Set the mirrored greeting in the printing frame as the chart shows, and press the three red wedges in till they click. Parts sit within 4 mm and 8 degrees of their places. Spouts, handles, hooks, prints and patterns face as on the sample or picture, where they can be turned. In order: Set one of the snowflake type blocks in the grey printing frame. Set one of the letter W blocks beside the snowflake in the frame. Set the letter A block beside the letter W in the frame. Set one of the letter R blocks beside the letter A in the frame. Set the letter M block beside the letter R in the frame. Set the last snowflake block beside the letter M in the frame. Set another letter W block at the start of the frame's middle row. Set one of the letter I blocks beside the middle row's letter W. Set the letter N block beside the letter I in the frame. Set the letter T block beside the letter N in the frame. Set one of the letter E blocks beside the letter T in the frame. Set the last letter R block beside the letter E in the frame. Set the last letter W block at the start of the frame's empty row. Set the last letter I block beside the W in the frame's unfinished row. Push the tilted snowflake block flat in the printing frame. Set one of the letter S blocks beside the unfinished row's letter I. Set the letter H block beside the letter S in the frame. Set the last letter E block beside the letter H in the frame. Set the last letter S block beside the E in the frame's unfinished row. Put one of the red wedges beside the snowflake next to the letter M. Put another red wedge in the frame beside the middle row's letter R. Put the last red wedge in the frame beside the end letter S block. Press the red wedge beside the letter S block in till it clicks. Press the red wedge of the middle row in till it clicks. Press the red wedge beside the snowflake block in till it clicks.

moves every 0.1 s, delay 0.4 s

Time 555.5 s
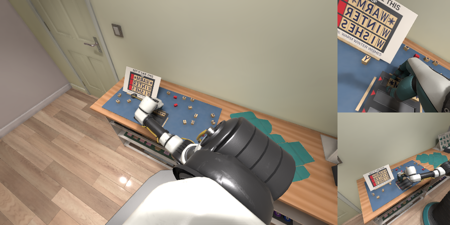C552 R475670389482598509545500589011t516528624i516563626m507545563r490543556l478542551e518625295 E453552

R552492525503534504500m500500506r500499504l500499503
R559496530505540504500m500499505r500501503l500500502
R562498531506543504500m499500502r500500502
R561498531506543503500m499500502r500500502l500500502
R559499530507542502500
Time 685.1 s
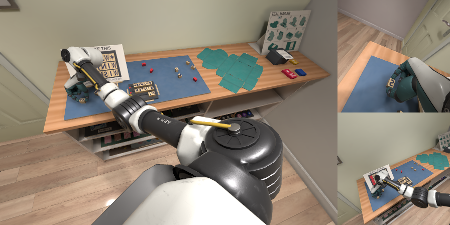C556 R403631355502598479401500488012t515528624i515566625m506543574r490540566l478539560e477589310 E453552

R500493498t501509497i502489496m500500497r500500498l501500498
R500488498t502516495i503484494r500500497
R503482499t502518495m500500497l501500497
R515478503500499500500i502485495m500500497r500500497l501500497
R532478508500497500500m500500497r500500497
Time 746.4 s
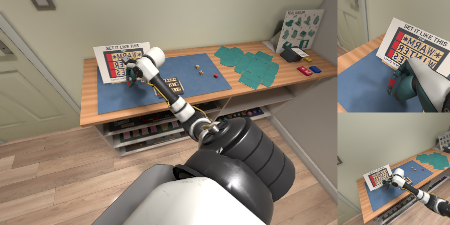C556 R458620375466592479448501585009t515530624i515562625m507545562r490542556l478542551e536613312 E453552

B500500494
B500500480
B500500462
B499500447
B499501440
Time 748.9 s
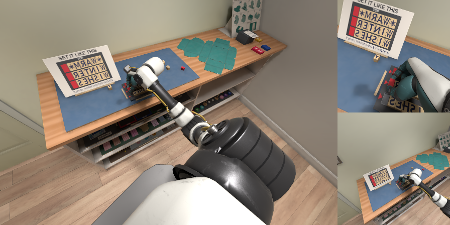C556 R458630375465591479448500585008t516530624i515562625m507545562r490542556l478542551e536616308 E453552

hold
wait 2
R500499498t501510497i502489497
R501501498t500502500i500498500
R501502497t500498500i500502500
Rt500496500i500504500
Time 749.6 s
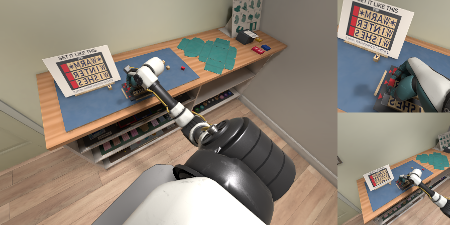C556 R458630375465591479448500585008t516530624i515562625m507545562r490542556l478542551e537616308 E453552

Rt500495500i500504500
hold
Rt499495500i499503500
Ri499504500
Rt499496500
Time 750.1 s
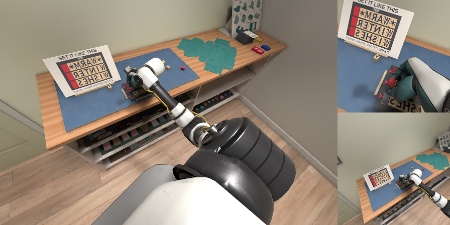C556 R458630375465591479448499585012t516528624i516565625m507545562r490542556l478542551e537616308 E453552

Ri499504501
Rt498496501i499505501
hold
hold
Ri499505500
Rt499500500i499506500
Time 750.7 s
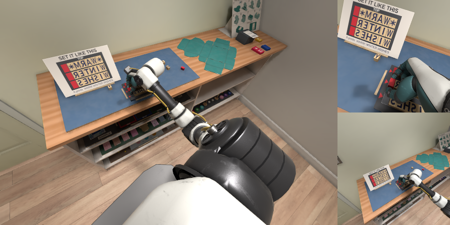C556 R458630375465591479448499585015t516525623i515566625m507545562r490542556l478542551e537616308 E453552

Ri499506501
Rt499501500
Rt499501500
Rt499501500i499506501
R501500499t499501500
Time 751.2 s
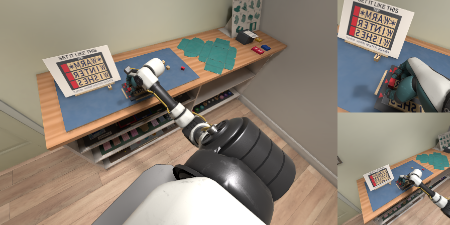C556 R458630375465591479448499585018t515523624i515567625m507545562r490542556l478542551e537616308 E453552

R501495499t499502500
R502489499
R509479507501498497500i500504501
R521473516503495495500i501501500
R537477527506491492500i501497500m500499504r500500502l500498502
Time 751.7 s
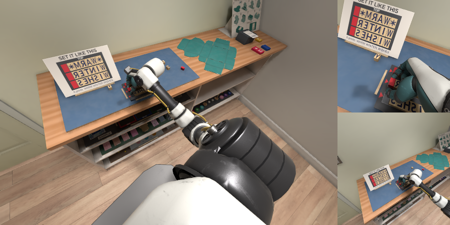C556 R458630375465591479448499585018t516524624i515568625m507545562r490542556l478542551e537616308 E453552

R550488535508489489500m500498507r500499506l501497503
R556496540509488488500m500499509l500499504
R557498540510488488500r500499503l501500503
R557498540511488489500i500499499m500500502r500500502l500500502
R558497539511488489500m500500502r500500502l500500503
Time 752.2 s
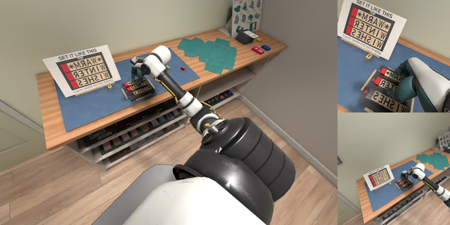C556 R472622385477596483439500580017t515525624i515570626m507544566r490542558l478540553e549605318 E453552

R558497540512487490500m500500502
R557498539512487490500r500500502l500500503
R557499538513488491500m500500502r500500502l501500502
R556499537513488491500
R551502533512489493500
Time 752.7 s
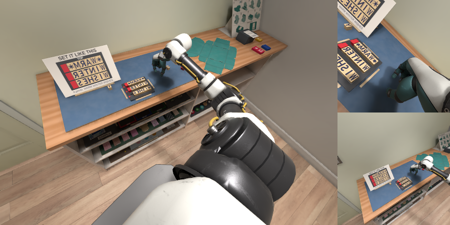C556 R501622405498600497424500565016t515525624i515569625m507543572r490541563l478540557e564588326 E453552

R542505527510491494500r500499501
R530506519508494496500
R520504512506496497500
R511502505503498498500
hold
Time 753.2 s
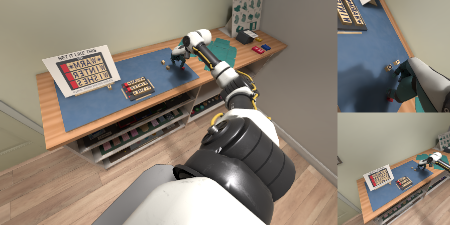C556 R527624424509598517413500549016t515525624i515569625m507543574r490541566l479539559e568580329 E453552

hold
hold
hold
R500500498500507500500
R500502498500513500500
R499506498501513500500
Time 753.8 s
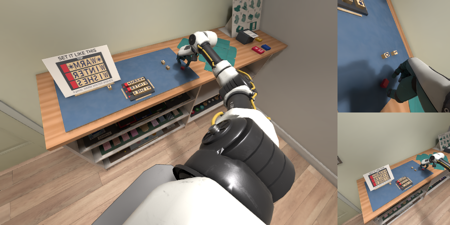C556 R533625428512597523411500546016t515525624i515569625m507543574r490540566l479539559e567580329 E453552

R500509498501508500500
R500510498
R500508499
hold
R500500498
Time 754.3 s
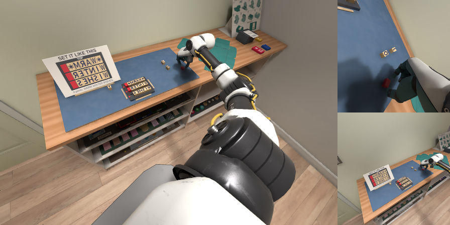C556 R533628428515597521419500559016t515525624i515569625m507543574r490540566l479539559e568582328 E453552

hold
hold
hold
Rt501505500i500497500
R500499498
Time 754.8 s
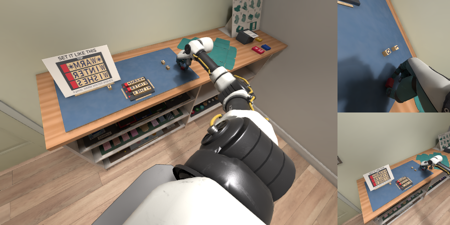C556 R533631428515597521419500559016t515525624i515569625m507543574r490540566l479539559e567583327 E453552

Rt500505500i499497500
Rt500504500i500496500
Rt500504500
Rt500500499i501500500
R500495499t501506498i501495498m500501499r500500499
R500492499t501512496i502488496m500500497r500500497l500500498
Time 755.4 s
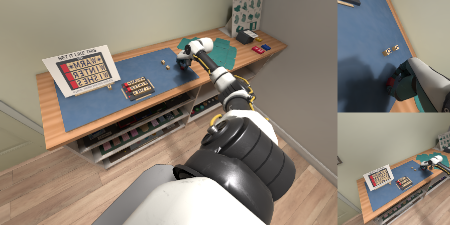C556 R533631428515597521419500559010t515530624i515566625m507543574r490540566l479539559e567584327 E453552

R500487498t502517495i502484495l501500497
R498482496m500500497r500500497
R490477488500502500500m500500497r500500497l501501498
R477476478500504500500t501515495m500500497r500500497l501500498
R462484465500506500500m500500497r500500497l500500498
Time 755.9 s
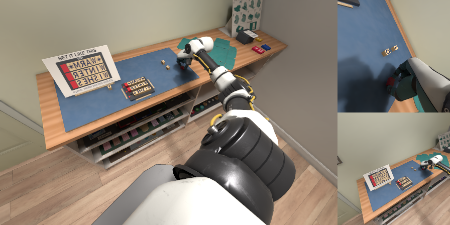C556 R533630428515597521419500559008t515532624i516565625m507543572r490540565l478540558e567583327 E453552

R451492456500508500500m500500497r500500497l500500498
R445498451500508500500
R444499450500509500500m500500497r500501497l500501498
R443499450499509501500
R444498451499509500500
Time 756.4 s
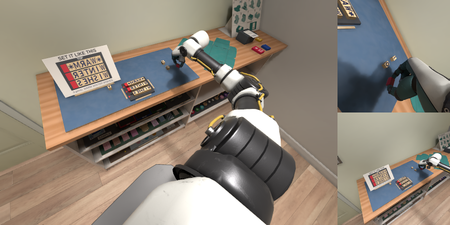C556 R519621416517596520424500565007t515533624i516565625m507543567r490540560l479540554e574580324 E453552

R446497453500508500500m500501498r500501499l500501498
R448498454500508500500
R448499454500508500500
R449499455500508499500m500501499r500501499
R453501458500508499500
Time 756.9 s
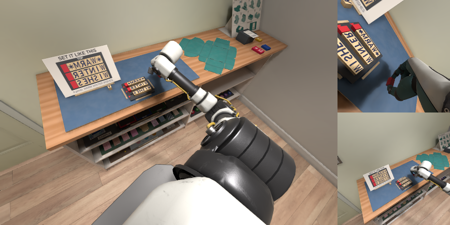C556 R492621392519597517434500575007t515533624i516565625m507544564r490541557l478541552e551608315 E453552

R459504463500507499500
R468506471500505500500
R477504479500503500500
R488502488
hold
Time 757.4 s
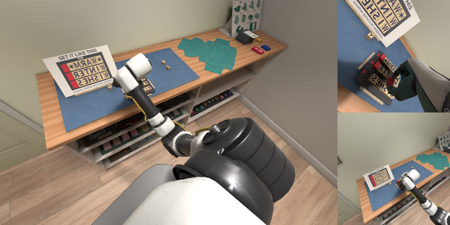C556 R471622374521597515444500583008t515533624i516565625m507545563r490542556l478542551e517620299 E453552

hold
hold
hold
hold
R500499500
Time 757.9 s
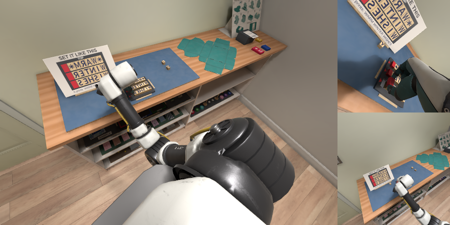C556 R462624367522597514447500585008t515533624i516565625m507545562r490542556l478542551e502621287 E453552

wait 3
R500505498
R500510497500501499500
R500511497t502514495r499501500
R500506498
R500504499
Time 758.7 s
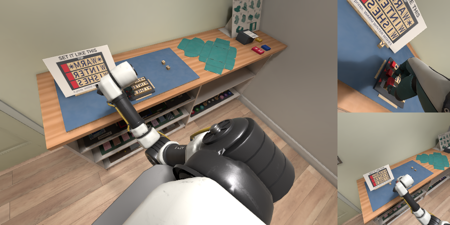C556 R462624367522597514447500585008t515533624i516565625m507545562r490542556l478542551e502621287 E453552

R500503499
R500502499
R500502499
hold
hold
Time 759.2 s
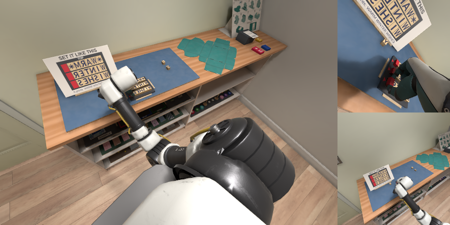C556 R462629367523596513448500585008t516533624i516565625m507545562r490543556l478542551e503622285 E453552

hold
Rt501507498i501492498
Rt501500500i500499500
Rt500498500i500502500
Rt500498500i500503500
R500499498
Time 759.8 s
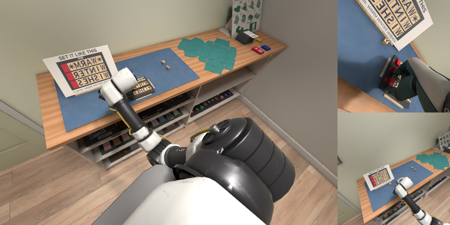C556 R462630367523596513448500585008t516532624i515565625m507545562r489543556l478542551e504622284 E453552

hold
hold
R500498499i500502500
hold
hold
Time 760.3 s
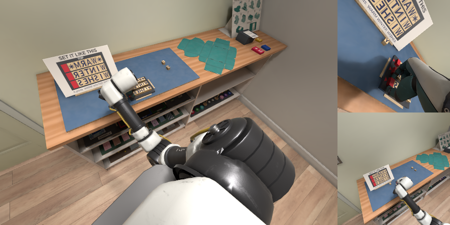C556 R462630367523596513448500585012t516529624i515566625m507545562r489543556l478542551e504622284 E453552

hold
Rt500498500i500504501
R501498498i500505501
hold
hold
